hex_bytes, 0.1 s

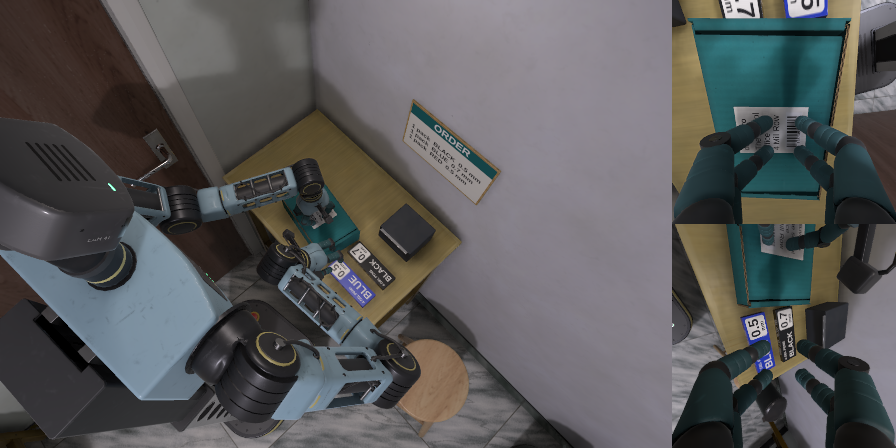R -20 996 327, 48 82 32, 68 -57 45, 26, tips 18 -21 131, 19 21 131, -19 20 132, -19 -21 131. L -64 1075 490, 3 100 1, -84 3 -55, 22, tips 19 19 131, 19 -19 131, -19 -19 131, -19 19 131. Base. Camera 1161, 0 92 39, 100 0 0

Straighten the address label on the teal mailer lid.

80080080080080080092080080080080080080080080080080080080077E7F27648327FC7FF99080086380080078A8018007A680080085A800800800800
